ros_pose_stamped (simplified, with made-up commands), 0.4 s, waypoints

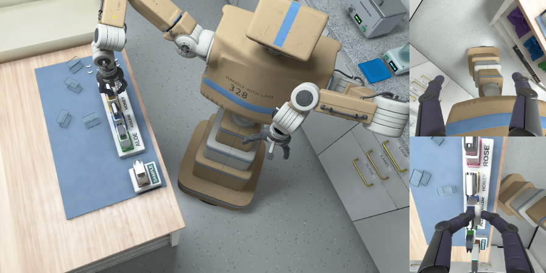R 215 -505 224, -1 -1 -100, -65 76 0, 7, tips 0 -12 146, 0 12 146. L 270 84 310, 0 0 -100, 0 -100 0, 126, tips 0 75 146, 0 -74 147. Base. Camera 725 -76 1269, -40 -4 -91, -32 94 10
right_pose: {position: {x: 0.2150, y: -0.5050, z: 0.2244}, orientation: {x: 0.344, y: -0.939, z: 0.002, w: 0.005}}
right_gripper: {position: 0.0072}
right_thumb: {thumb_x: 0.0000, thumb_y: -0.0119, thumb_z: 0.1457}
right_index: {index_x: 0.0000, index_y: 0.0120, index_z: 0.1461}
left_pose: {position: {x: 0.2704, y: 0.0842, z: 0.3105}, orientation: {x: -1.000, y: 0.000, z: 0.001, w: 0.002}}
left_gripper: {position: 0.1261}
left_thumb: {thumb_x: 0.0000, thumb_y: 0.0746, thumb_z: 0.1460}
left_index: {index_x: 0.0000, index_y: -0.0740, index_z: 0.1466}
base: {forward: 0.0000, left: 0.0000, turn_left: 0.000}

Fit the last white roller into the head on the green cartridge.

right_pose: {position: {x: 0.2964, y: -0.4555, z: 0.2288}, orientation: {x: 0.347, y: -0.938, z: 0.002, w: -0.001}}
right_gripper: {position: 0.0000}
right_thumb: {thumb_x: 0.0000, thumb_y: 0.0000, thumb_z: 0.1403}
right_index: {index_x: 0.0000, index_y: -0.0074, index_z: 0.1371}
left_pose: {position: {x: 0.2703, y: 0.0843, z: 0.3104}, orientation: {x: -1.000, y: 0.000, z: 0.001, w: 0.001}}
